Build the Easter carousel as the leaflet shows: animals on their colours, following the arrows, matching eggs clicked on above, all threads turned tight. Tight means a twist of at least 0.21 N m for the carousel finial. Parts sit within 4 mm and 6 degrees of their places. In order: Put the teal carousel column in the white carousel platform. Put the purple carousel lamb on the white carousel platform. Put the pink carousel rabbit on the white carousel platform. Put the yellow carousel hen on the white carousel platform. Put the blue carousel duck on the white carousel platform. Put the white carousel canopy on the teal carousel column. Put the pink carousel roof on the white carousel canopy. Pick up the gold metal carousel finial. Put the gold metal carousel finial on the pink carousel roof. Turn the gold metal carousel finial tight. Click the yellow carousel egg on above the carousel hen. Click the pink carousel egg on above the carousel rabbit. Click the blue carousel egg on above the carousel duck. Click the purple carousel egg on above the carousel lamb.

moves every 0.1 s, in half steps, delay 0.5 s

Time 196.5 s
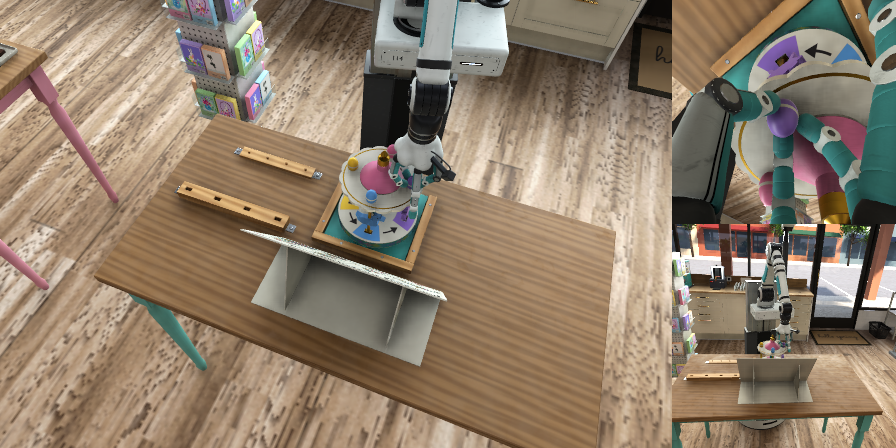C556 R545715426500600499408500538022t500481645i590471645m511515646r488515645l410471645e551574491

R487422492484498501500t500491501i513496492m505508501r495507501l487496493
R471414476474496504500t500490501i517495489m506509501r494508501l487496492
R452414463468496506500t500493501i514495490r496506501l487496491
R433422457467496509500t500496501i510497492l488496491
R418432456468496511500i506498495r499502501
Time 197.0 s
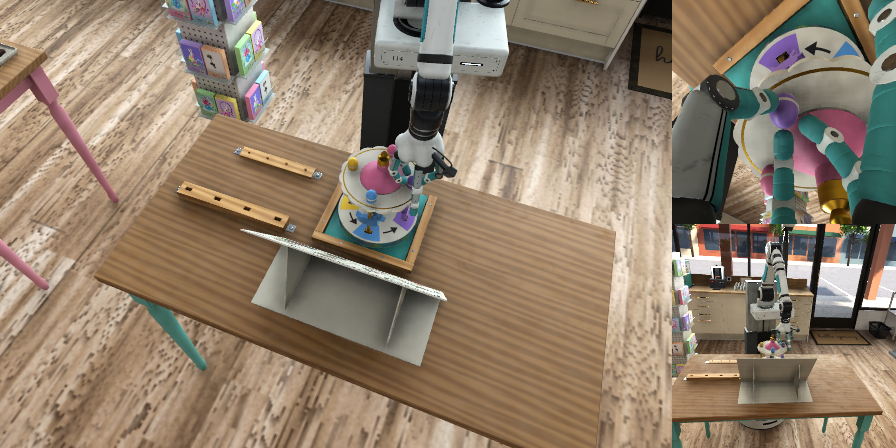C556 R545713426500600499408500538026t500479645i590471645m513517646r487517645l410471645e551572495

R405444462471496514500i504499496l495498495
R396452474474498517500i503499498l498499498
R391462490479500520500
R388470506483504518500l497499497
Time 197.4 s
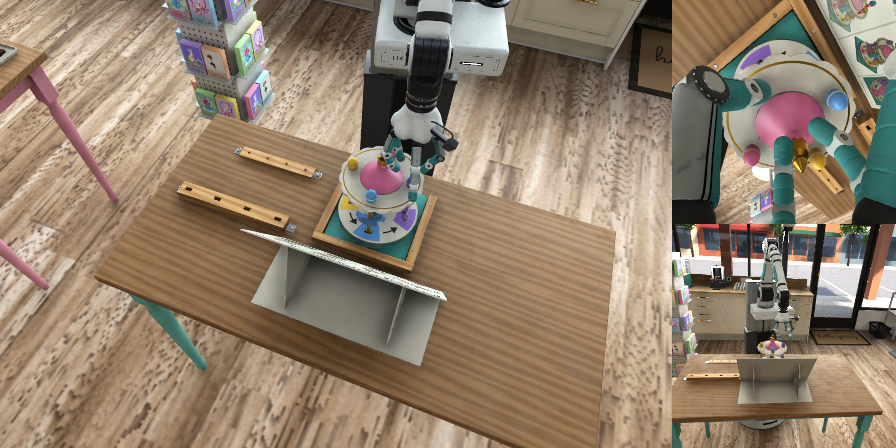C556 R539694421497598482407504536046t500469646i606466635m518525646r482525646l397467637e552567510

R391480520487508517500
R398490528492510513500
R418504527497510509500
R441516520501508504500
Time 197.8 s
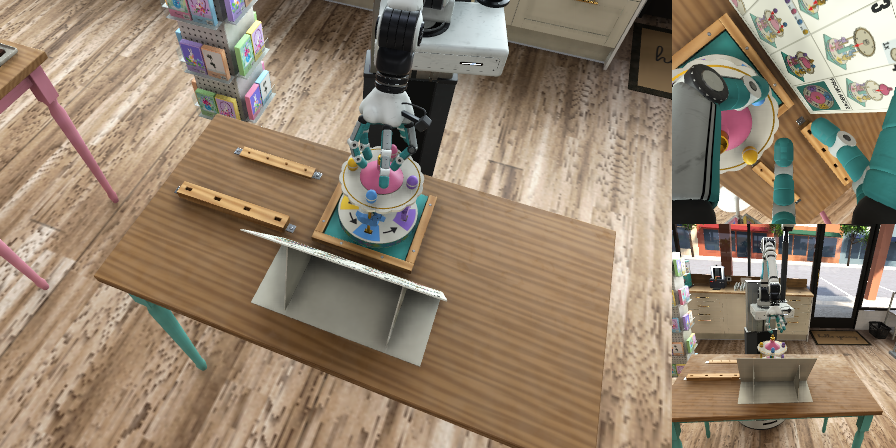C556 R519681412489591461405502533049t500467647i612464630m519526646r481526647l390464631e551566517

R470514512
hold
R499500503501502502500
R501500502
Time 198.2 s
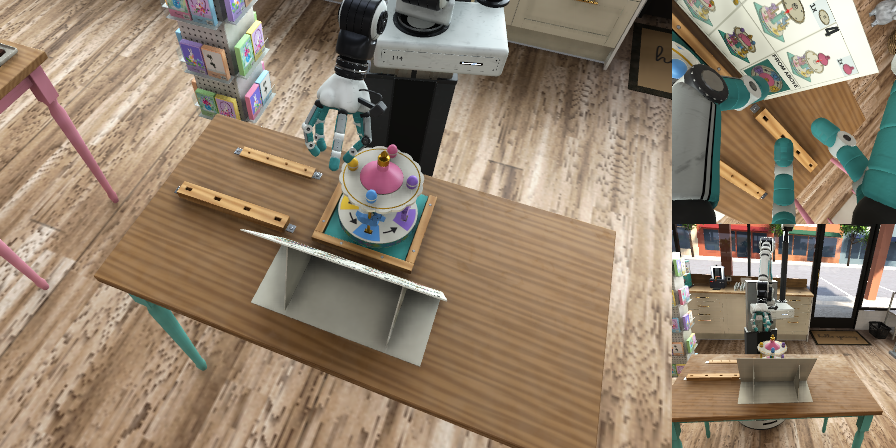C556 R496676414477585453407495537049t500467647i613463629m519526646r481526647l389464631e549566519

hold
hold
hold
hold
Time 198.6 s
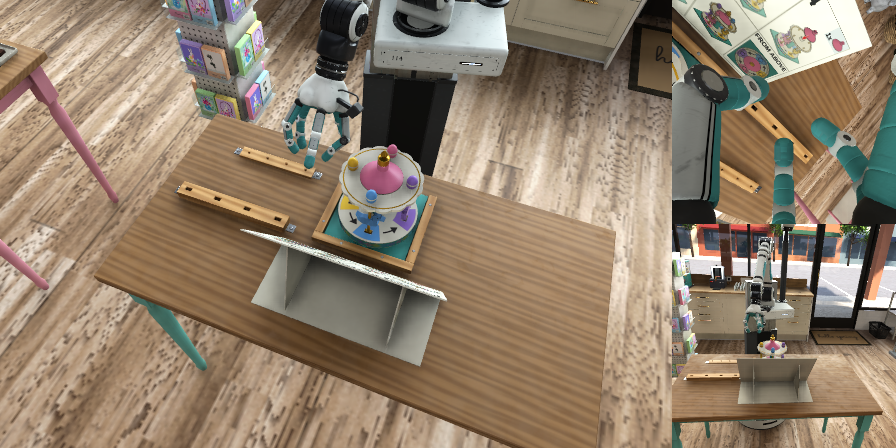C556 R488678417474585454408494540049t500467647i613463629m519526646r481526647l389464631e547566517

hold
hold
hold
hold
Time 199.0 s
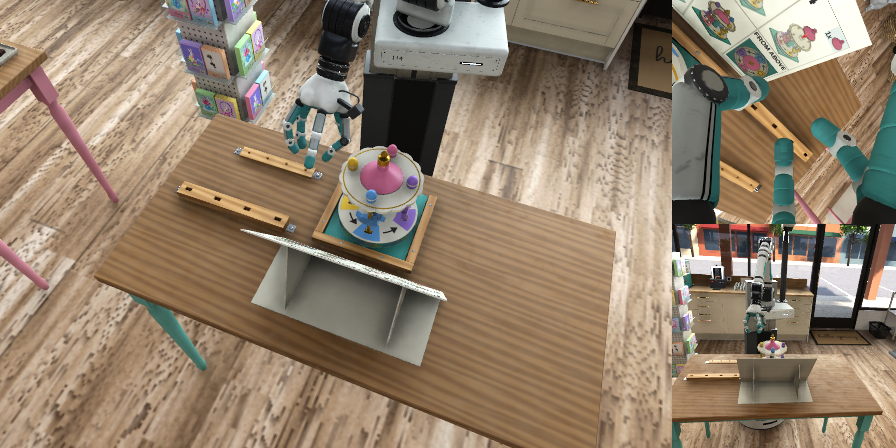C556 R488678417473585455409493540049t500467647i613463629m519526646r481526647l389464631e547566517

hold
hold
hold
hold
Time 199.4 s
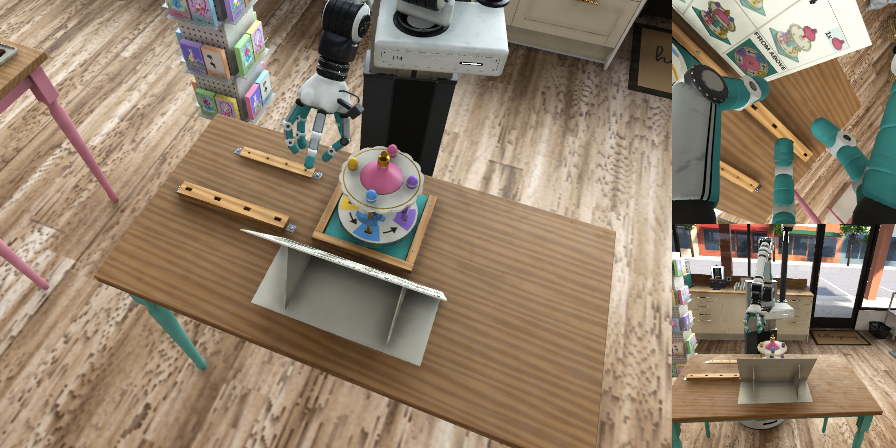C556 R488678417473585455409493540049t500467647i613463629m519526646r481526647l389464631e547566517

hold
hold
hold
hold
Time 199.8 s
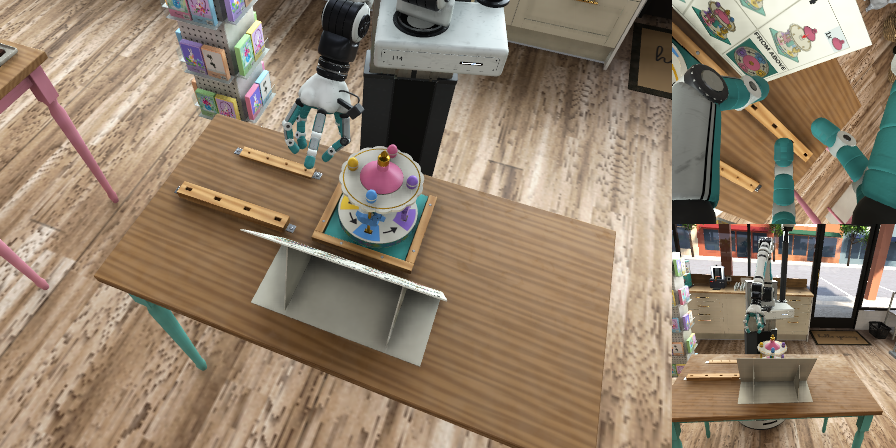C556 R488678417473585455409493540049t500467647i613463629m519526646r481526647l389464631e547566517

done
